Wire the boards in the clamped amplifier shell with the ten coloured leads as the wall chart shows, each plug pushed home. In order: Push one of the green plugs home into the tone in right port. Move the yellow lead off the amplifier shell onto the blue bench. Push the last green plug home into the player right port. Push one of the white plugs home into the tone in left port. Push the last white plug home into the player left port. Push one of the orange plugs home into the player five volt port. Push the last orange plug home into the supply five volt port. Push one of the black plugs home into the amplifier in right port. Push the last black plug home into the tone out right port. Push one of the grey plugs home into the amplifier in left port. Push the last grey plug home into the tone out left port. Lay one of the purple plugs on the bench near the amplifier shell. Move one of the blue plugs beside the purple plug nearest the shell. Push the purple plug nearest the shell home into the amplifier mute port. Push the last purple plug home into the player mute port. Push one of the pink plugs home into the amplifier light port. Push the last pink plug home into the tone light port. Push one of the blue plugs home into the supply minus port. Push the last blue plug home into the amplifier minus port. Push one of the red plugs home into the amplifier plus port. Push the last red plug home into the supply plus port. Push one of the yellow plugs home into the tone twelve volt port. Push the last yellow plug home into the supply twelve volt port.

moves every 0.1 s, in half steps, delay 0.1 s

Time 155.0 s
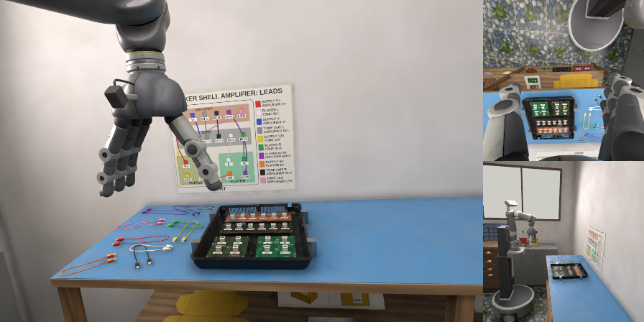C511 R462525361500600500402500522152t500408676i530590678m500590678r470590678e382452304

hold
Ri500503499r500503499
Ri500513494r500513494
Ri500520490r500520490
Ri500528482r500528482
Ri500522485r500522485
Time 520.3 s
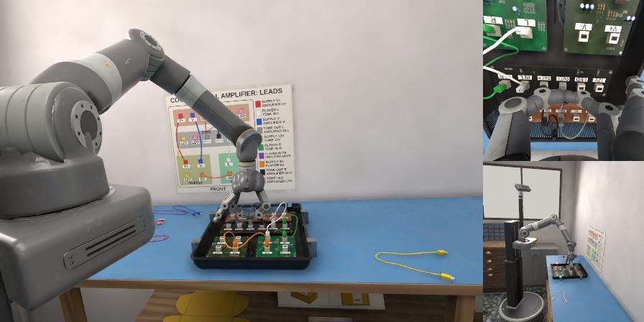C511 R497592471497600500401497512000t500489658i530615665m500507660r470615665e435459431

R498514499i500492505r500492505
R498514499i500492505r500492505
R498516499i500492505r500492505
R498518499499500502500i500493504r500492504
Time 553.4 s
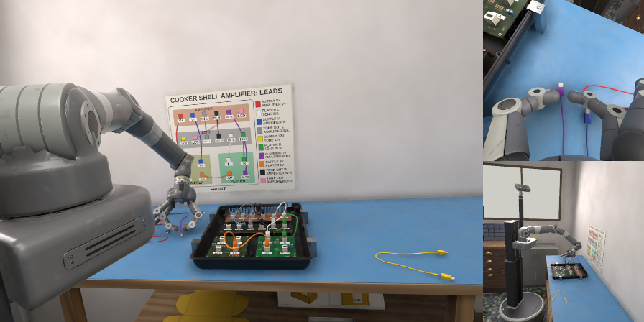C511 R433602476502579439402489483012t500481658i530625657m500517660r470624657e413492438

R501514496
R501508498
R501506498
hold
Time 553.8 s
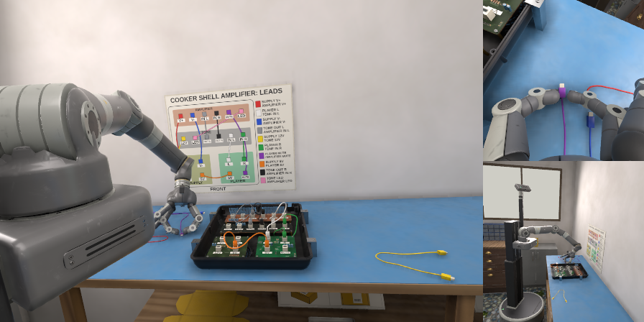C511 R433605475502579439402489483012t500481658i530625657m500517660r470624657e412494438

hold
hold
Rt500504501m500495500
hold
Rt500504500m500495500
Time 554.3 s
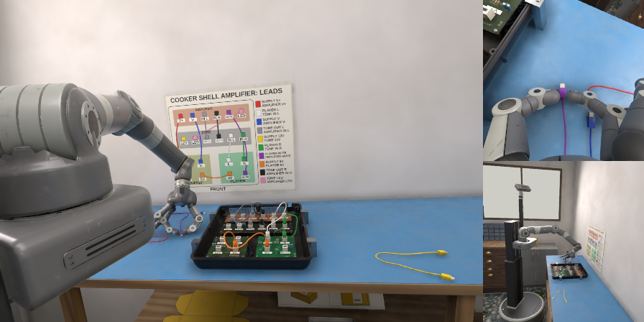C511 R433605475502579439402489483011t500482657i530625657m500516660r470625657e412494438

Rt500499500m500499500
Rt500502499i500498502m500495498r500498502
Rt500503498i500495505m500494497r500494505
Ri500493506
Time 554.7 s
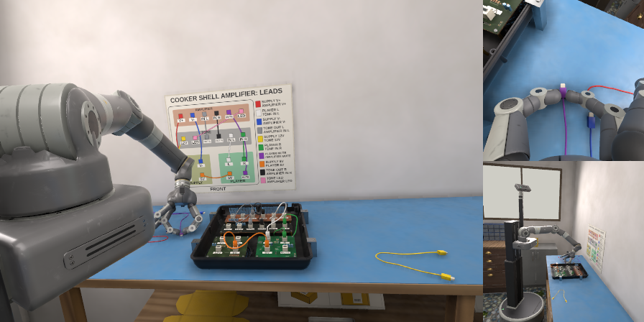C511 R433605475502579439402489483007t500484658i530624657m500514661r470625657e412494438

Ri500492506r500494505
R501500498i500495504r500492506
R501496498i500494504
R501486498i500495504r500492506
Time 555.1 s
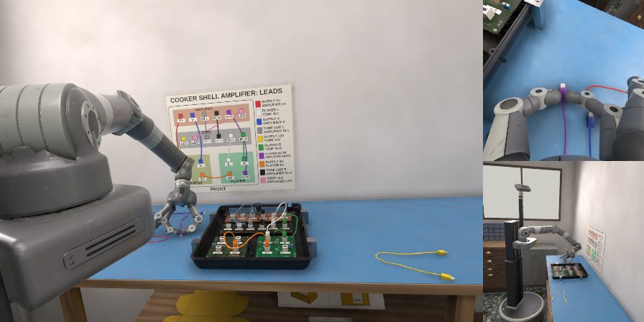C511 R433605475501579439402489483005t500484658i530616664m500512660r470622660e412494438

R501474498t500504498i500494504m500494497r500492506
R500468500i500494504r500492505
R499472502i500493504m500495497r500492505
R500482500t500503499i500493504m500496498r500492505
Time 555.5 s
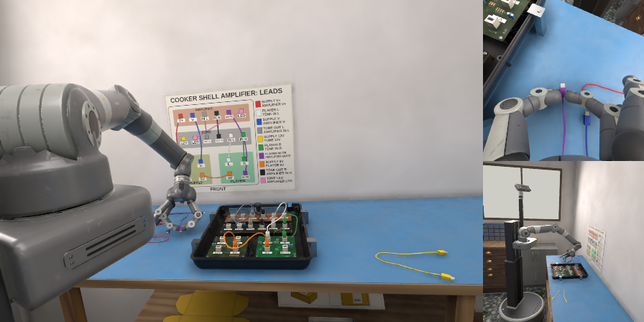C511 R433600475501579439402489483005t500484658i530610668m500512660r470612666e411490438

Ri500494503r500494504
Rr500495503
hold
hold
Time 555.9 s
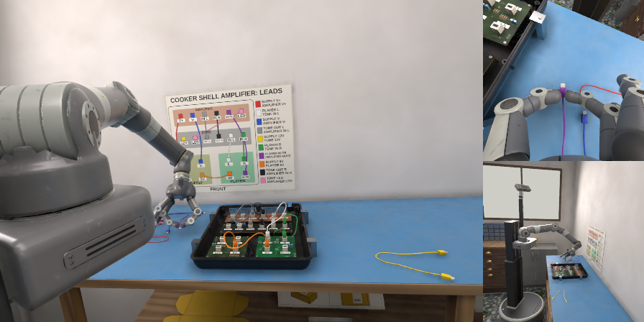C511 R433598475502579439402489483005t500484658i530602672m500512660r470604672e411488438

R491488514504502506500t500504498i500499501m500493497r500498501
R479474529511506512500i500496502m500492496r500495503
R464456549519510519500t500505497i500495503r500494503
R449440567526514528500i500495503r500494503
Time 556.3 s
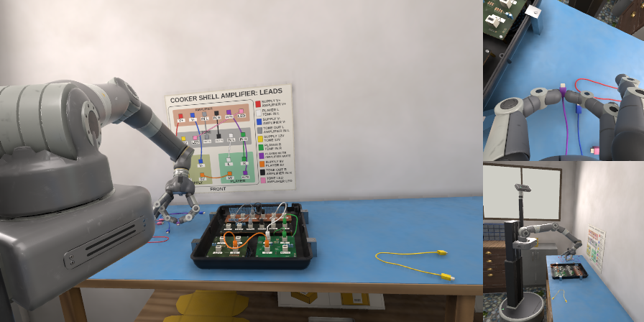C511 R430594480495582444402484485005t500484658i530600674m500512660r470601673e412486437

R435420589535516538500t500506497i500496502m500491495
R421410604542518542500t500507496m500489494
R417402611549518543500t500508496m500488493r500498501
R412402611554518540500t500509495i500499500m500486492
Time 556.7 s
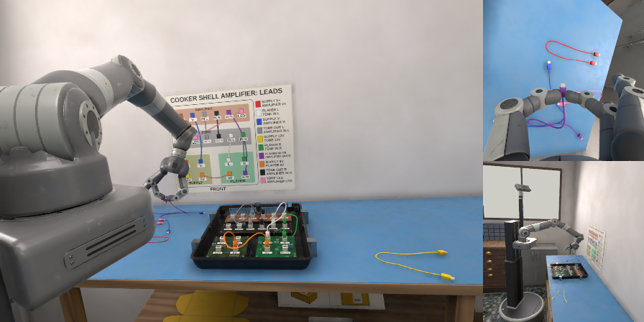C511 R413576501465589471409461489005t500484658i530595676m500512660r470596676e418472435

R412402611558518535500t500510494m500484491
R413402609560518529500t500511494m500483490
R414396606561518519500
R422392596562518511500t500511493
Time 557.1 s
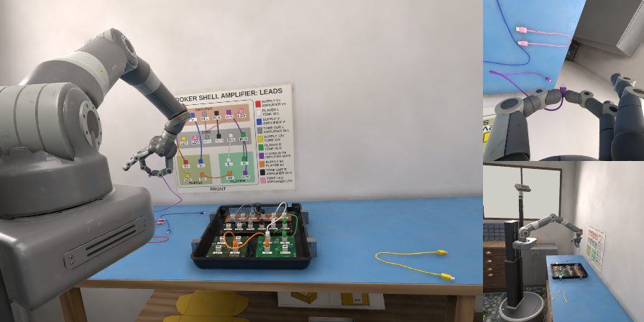C511 R393554526443581514418446479004t500485658i530595676m500512660r470595676e418457430

R432384578561516502500
R447378562560516493500
R465370541554518485500
R481370519547518481500
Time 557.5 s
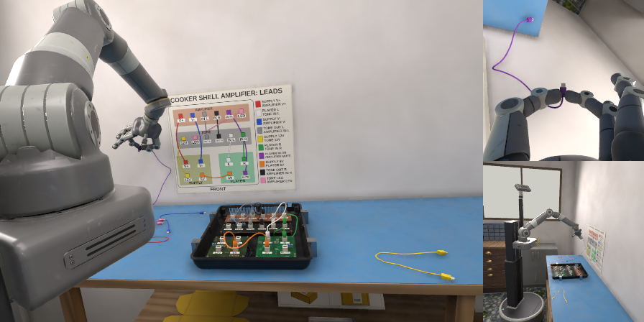C511 R380527544447566553415459467004t500485658i530595676m500512660r470595676e409443419

R495374502539518480500
R508384490533518480500
R519406481524516481500
R526428475513516481500
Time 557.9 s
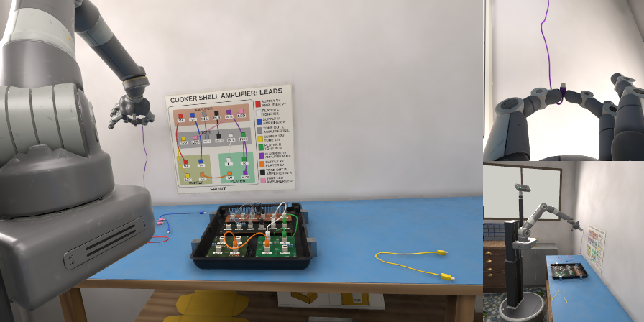C511 R380500544464555576407481470004t500485658i530595676m500512660r470595676e403427402

R533454471503514484500
R540474465496510488500
R547488462488506492500
R553494459483504494500
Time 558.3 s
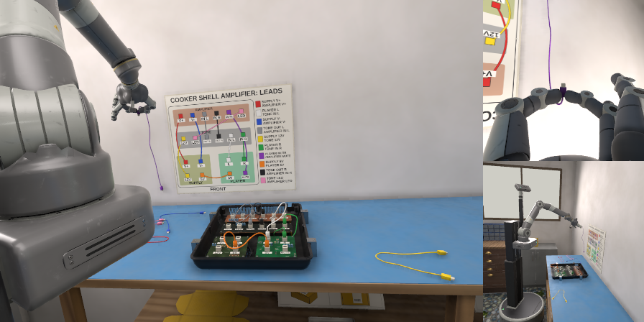C511 R388491537477557579403491478004t500485658i530595676m500512660r470595676e402419390

R555500458478502496500
R555500458475500500500
R557500459474498501500
R559502459475494504500
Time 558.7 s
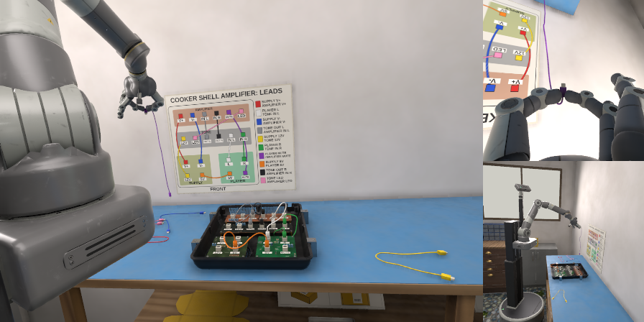C511 R400491528478569569403489480004t500485658i530595676m500512660r470595676e403417386

R556508460476492508500
R551520463478492514500
R545538467480492514500
R538554471483492513500
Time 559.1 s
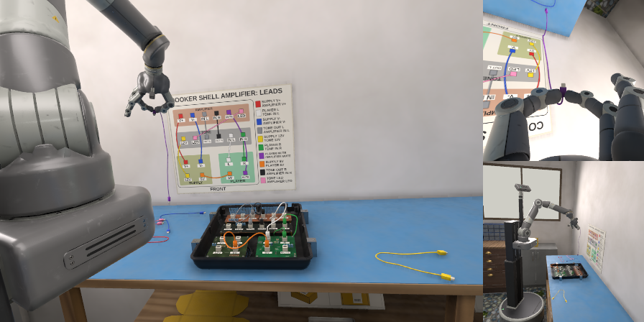C511 R411494519469577556405478477004t500485658i530595676m500512660r470595676e410415387

R535572478488494511500t500509494m500485491r500499500
R536586483490496509500t500506496i500499501m500490495r500498501
R546588484t500505497m500492496r500499500e513524541
R558586484497498503500
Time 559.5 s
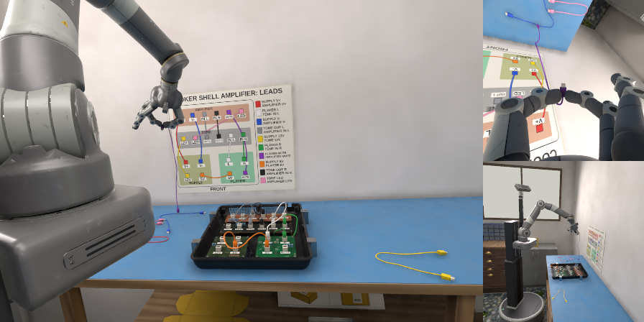C511 R418508515462579548408470476004t500485658i530595676m500512660r470594676e415418394

R576580482
R593572482500500500500t500506496m500491495r500501500
R605566480t500507496i500501499m500489494
R607562480t500508495m500488493
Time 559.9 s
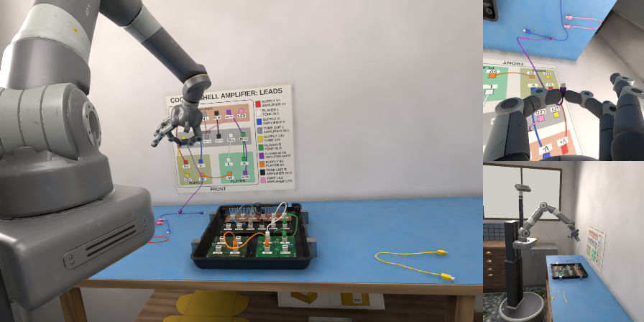C511 R437528511460579547408468476004t500485658i530594677m500512660r470594676e420424403

R609560479t500509494m500486492
R611558480t500508495m500488493
R608558481t500509494m500486492e556542541
R607562480t500510494m500484491e558548540
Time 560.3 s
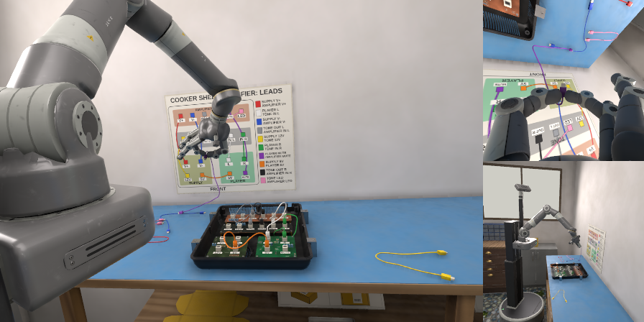C511 R462541506460579547408468476004t500485658i530595676m500512660r470594676e433431411

R606566482t500509494i500499501m500486492e564552535
R605568480t500508495m500488493e569556533
R603570479t500507496m500489494e570560529
R600572482t500506496m500491495r500499500
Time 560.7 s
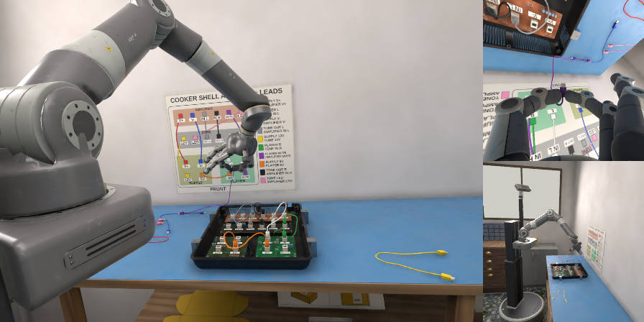C511 R485556502460579547408468476004t500485658i530594677m500512660r470594677e447442420

R595574483
R591572483r500501500
R584570483t500507496i500501499m500489494r500501500
R575568486t500508495m500488493
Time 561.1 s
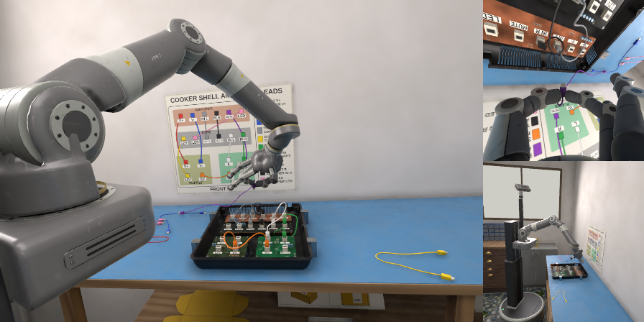C511 R506572498460579547409468475004t500485658i530594677m500512660r470594676e464458424

R562564488t500509494m500486492
R548558491t500510494m500485491
R532548494t500511493m500483490
R520540497
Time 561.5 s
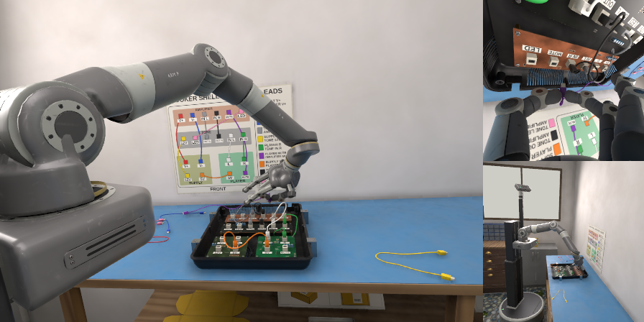C511 R519586496460579547409468475004t500485658i530595676m500512660r470595677e476473424

R511530500t500510494i500499500m500485491
R503520499t500506496i500499501m500490495r500499500
R500508500t500505497m500492496
R500504500
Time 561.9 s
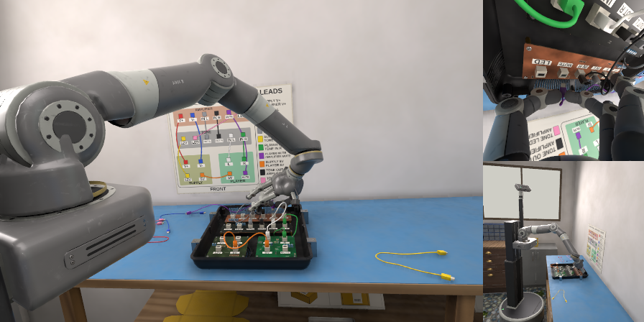C511 R521592496460579547408468476004t500485658i530594676m500512660r470594677e479479424

hold
Rr500501500
hold
hold
R500506500500524494500
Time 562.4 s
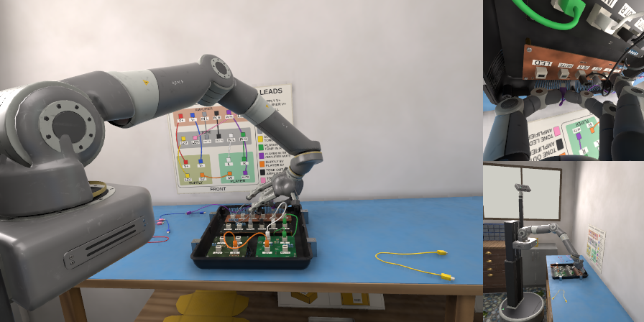C511 R521592496460579547408468476004t500485658i530594677m500512660r470595677e479479424

R500514500500542489500
R495514496501530492500t500506497i500501499m500490495
R499512496499512496500t500507496m500489494
R504504495491504495500i500500499m500490494
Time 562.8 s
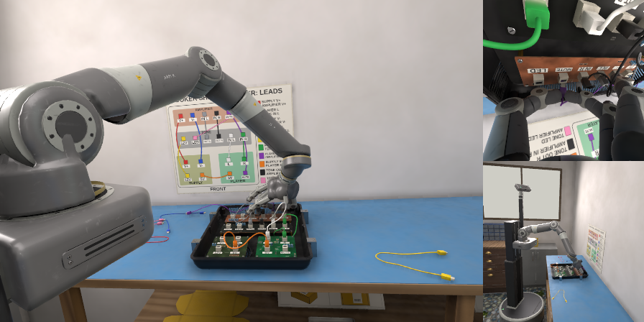C511 R521595496475580554404473495004t500484659i530594677m500512660r470595677e472474427

R499498491482504491500t500506496m500491495e460496518
R494492492480506491500t500507496m500490495e453494519
R496494492480506491500
R501496492481506489500t500506496m500491495
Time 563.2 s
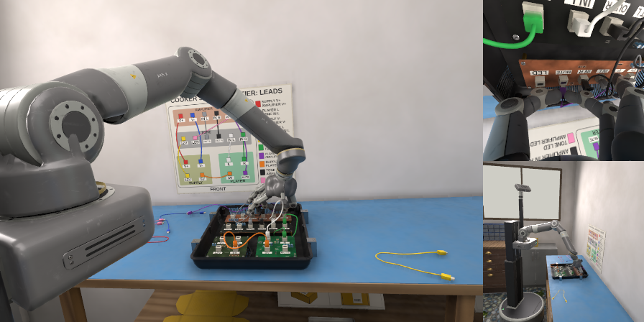C511 R521595494482587545402479502004t500484659i530594676m500512661r470595677e465473429

R497496490479506488500
R494496492478504490500t500507496m500490494
R496496494482504490500t500508496i500501500m500488494
R499498496489504494500t500507496i500500501m500490494
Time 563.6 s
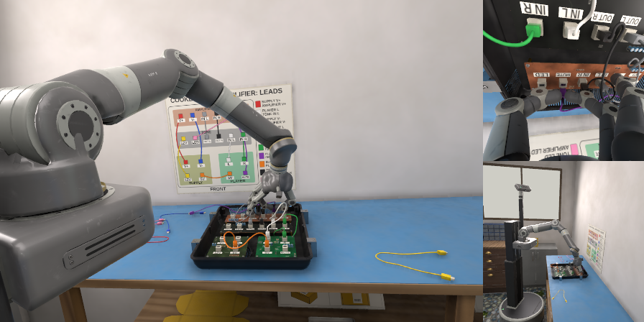C511 R521594492490594532401487508004t500485659i530594676m500512661r470595677e456472432

Rt500506497m500491495
hold
hold
R500494500505500498500
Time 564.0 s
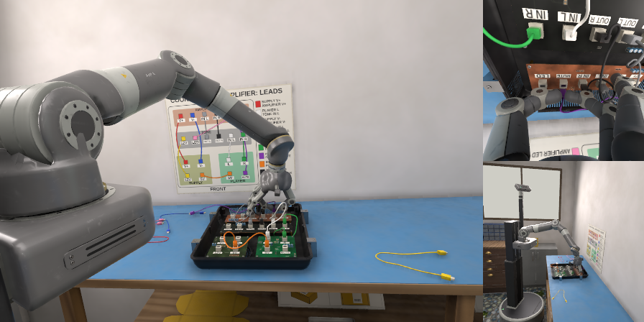C511 R521594491492595529401489510004t500485659i530594677m500512661r470595677e453473433

R500488500510500497500
R499484497
R499484496501500498500
R498490489499500496500
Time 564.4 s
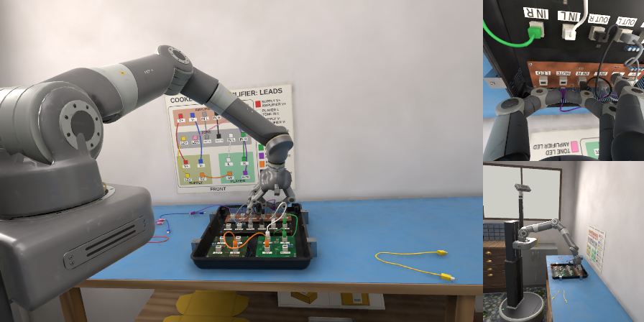C511 R521591491494594533401490510004t500485659i530594677m500512661r470595677e453470433

R496496482499502496500
hold
R501500496
hold
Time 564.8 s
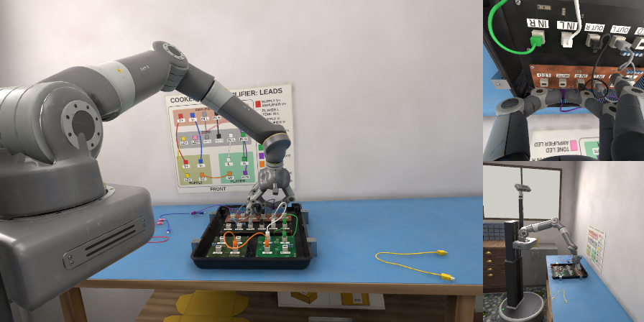C511 R520590489496594533401493510004t500485659i530594677m500512661r470595677e450467432

hold
R500498500
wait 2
R499504502
R499508504499500497500
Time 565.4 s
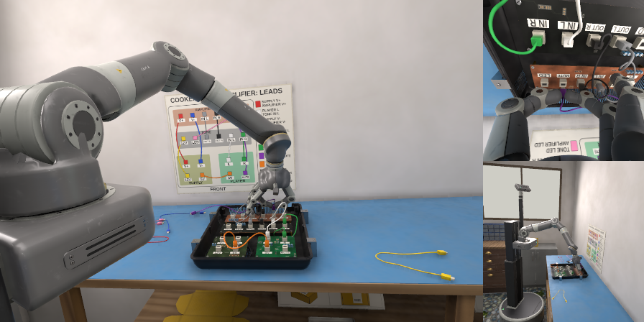C511 R520590489496594533401492510004t500485659i530594677m500512661r470595677e450467432

R499510502
R500508500
R500506500
R500506500
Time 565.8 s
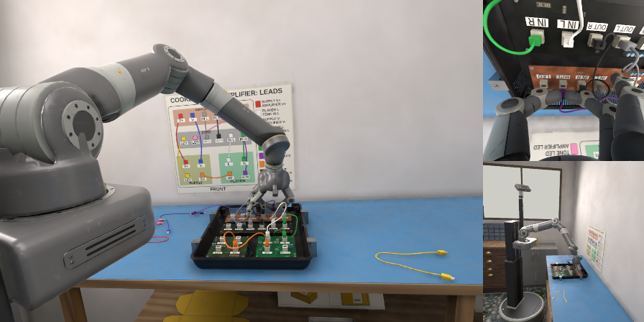C511 R520592489497595532401494510004t500485659i530594677m500512661r470595677e450469433

hold
R501504498
Rt500507496i500501499m500489494
R500504500t500508495m500487493
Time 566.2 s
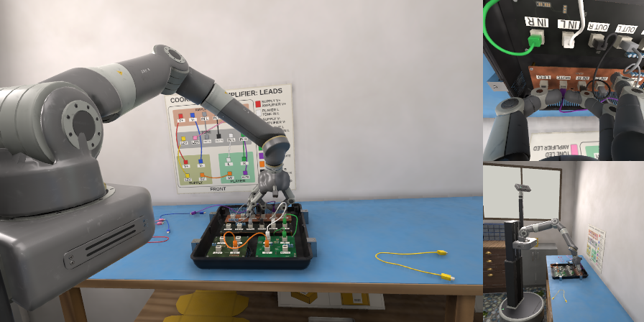C511 R520593489497595532401494510004t500485659i530594677m500512661r470595677e450469433

Rt500509495m500486492
Rt500510494m500484491
Rt500511493m500482489
Rt500512493
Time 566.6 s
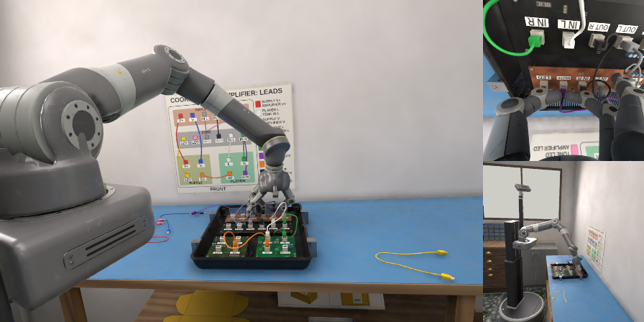C511 R520593489497595532401494510004t500485659i530595676m500512661r470595677e450469433

R498502499498500499500
R497504501485500499500
R497504501473502499500
R497504503467502497500
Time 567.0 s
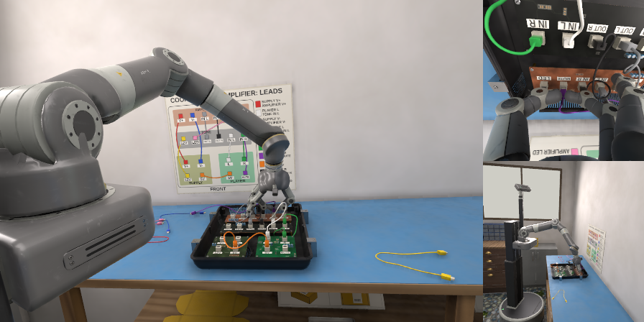C511 R520593489498597525401495511004t500485659i530595676m500512661r470595677e449471434

R497504503465500496500
R497506501471500498500
R497508501479500499500
R498508499487500500500
